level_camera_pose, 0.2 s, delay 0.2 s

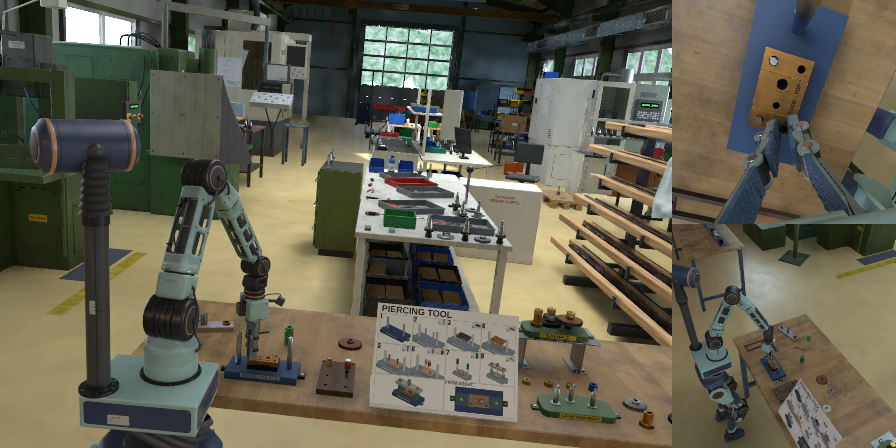R -195 829 1698, 1 100 0, 46 0 -89, 12. Base. Camera 906, 2 23 97, 100 -8 0
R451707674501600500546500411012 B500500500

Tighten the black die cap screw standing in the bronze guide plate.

R451707675501600500463500407008
